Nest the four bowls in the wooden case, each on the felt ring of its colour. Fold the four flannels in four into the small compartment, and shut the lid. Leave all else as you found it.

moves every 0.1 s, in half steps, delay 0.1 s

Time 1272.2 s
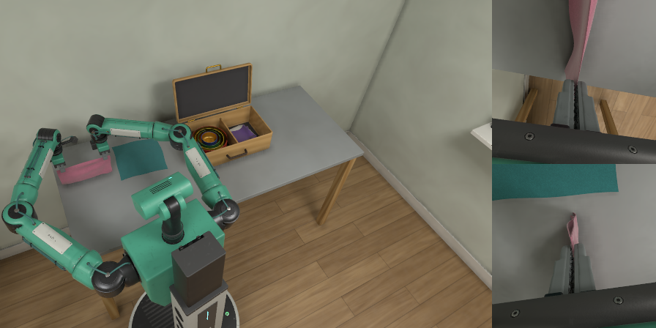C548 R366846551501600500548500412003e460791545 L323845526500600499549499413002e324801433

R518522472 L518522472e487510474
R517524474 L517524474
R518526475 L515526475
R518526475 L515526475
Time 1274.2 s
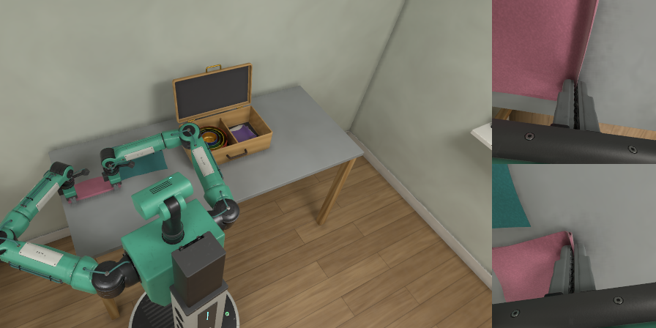C548 R380870527500600499548499412003e468796552 L337869502500600499549499413002e315810412

R504498499500500500510 L504496496501500501510
R506496495500500500519 L506496492501500501519
R507492490 L506494492
R507490490500500500510 L507492490500500500510
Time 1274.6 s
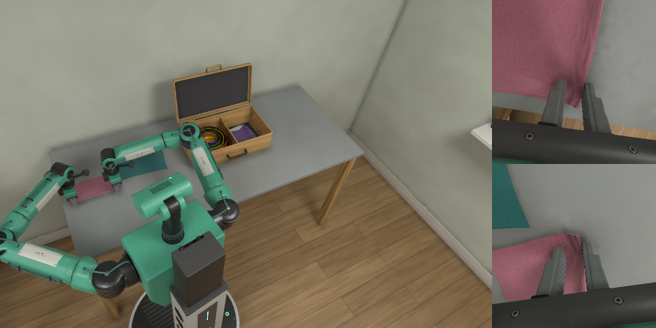C548 R380870526500600499548499412022e468796552 L338869501500600500549500413021e315810411

R509490489 L510490488
R509490486500500500508 L509488486500500500508
R511486485 L509484486
R511480485500500500504 L510478488500500500504
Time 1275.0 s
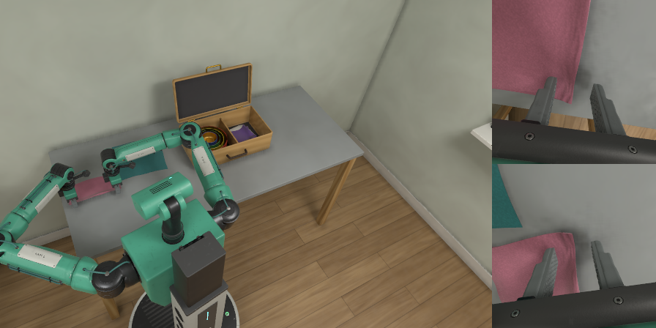C548 R382868524501600499548499412040e469794551 L339867499500600500549500413039e315809409

R509472489 L509472489
R509470492 L507468490
R506478495 L506478495
hold
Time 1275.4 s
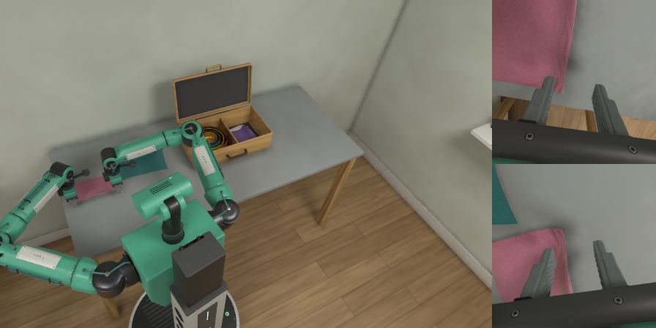C548 R383862521501600499548499412044e470791551 L341861497500600500549500413043e315807408

hold
L501498499
hold
R501494499501496501500 L500492497
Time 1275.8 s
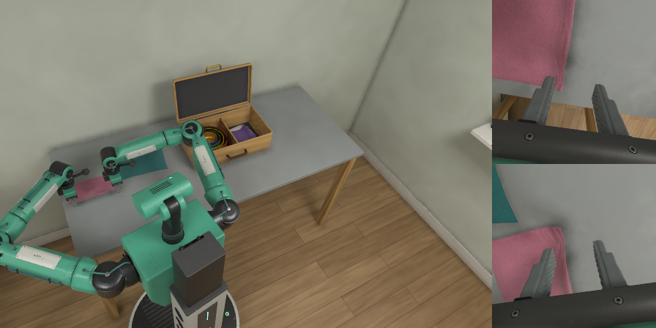C548 R383862521501600499548499412044e470791551 L341861496500600500549500413043e315807408

R501488499501492501504 L499486496
R501480499500484500500 L495476491e500486492
R500474500500478500505 L489468488500500500503
R499468499500472500500 L482458484
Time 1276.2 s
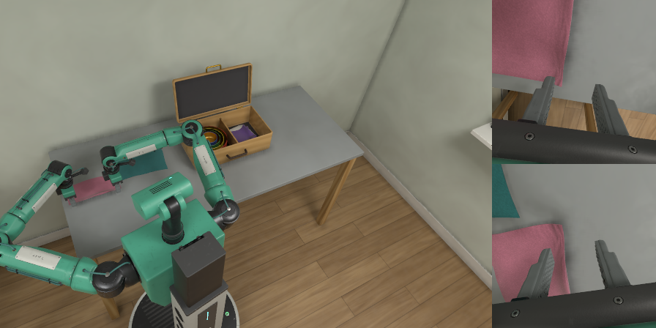C548 R383859521500600500556499417053e470790551 L339858495500600500549500413043e315805405

R497464497500468500504 L475450479
R496466496500466500500e493490493 L467446476
R493472495500466500504 L461448476
R487478495500466500500 L459454476
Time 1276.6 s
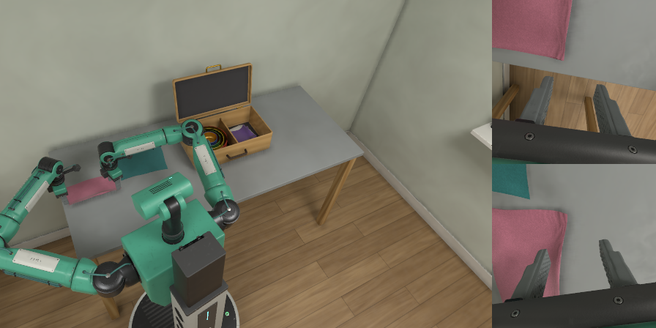C548 R381852521501600499574499433061e469788550 L333847491500600500549500413046e314802399

R483484496500466500503 L457460477
R482488495501466501500 L464466481
R480488493501466501504 L474474483e500490489
R479488495501466499500 L484482488e502488493
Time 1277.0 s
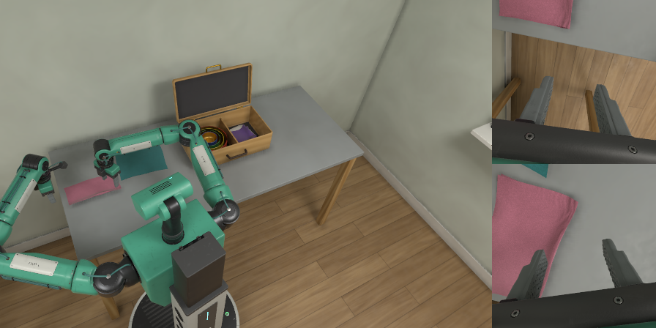C548 R377849520500600500589499455068e465789548 L324839486500600500549500413046e314800395

R479490495501466499504 L490488493e501494499
R479492495500466500500
R480490493500466500504
R480488493500466500500 L503498500
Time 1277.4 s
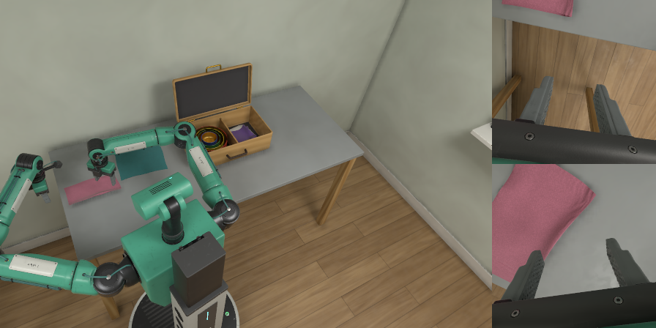C548 R372847519501600500598499480076e460790545 L321838485500600500549500413046e314799394

R480490493501466501503
R480490493501466501500
R479490495500466500504
R478490493500466500500
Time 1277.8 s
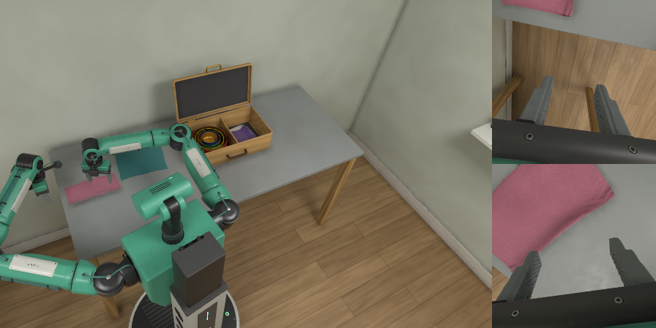C548 R368845517501600500600499503079e457791543 L321838485500600500549500413046e314799394

R479490495500466500504
R480488493500466500500
R482490495501466501503
R482492495501470501500
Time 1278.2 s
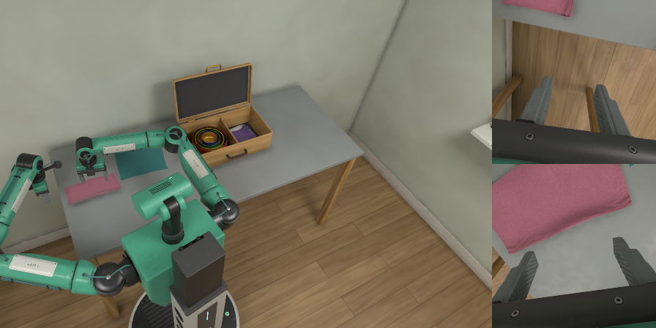C548 R362843516501600500595498532090e451792539 L321838485500600500549500413046e314799394

R486492497500476500500
R492494497500482500500
R497496497500490500500
R499496499500496500500
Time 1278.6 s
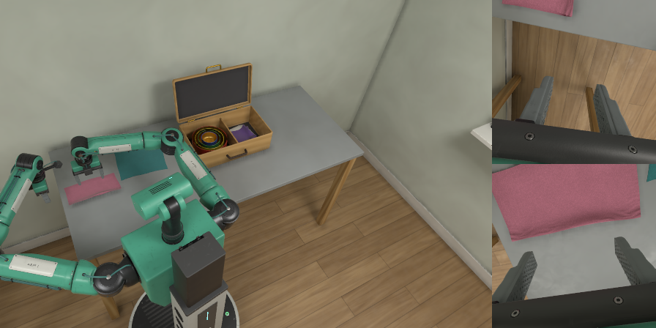C548 R358842515501600501588499548090e448793537 L321838485500600500549500413046e314799394

hold
R503498500
hold
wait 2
R503502500
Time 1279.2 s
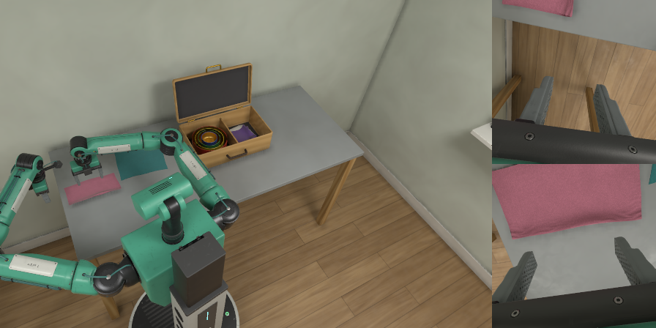C548 R358842515501600501587498549090e448793537 L321838485500600500549500413046e314799394

R501508501
R501518504
R501528504500498500497
R501538507
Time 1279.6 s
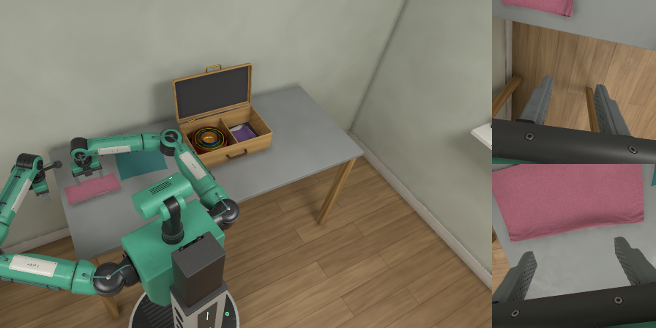C548 R358846516502600501587498549087e448795538 L321838485500600500549500413046e314799394

R500546508e498520504
R498554510500498500500
R500558511501496501500
R500558508
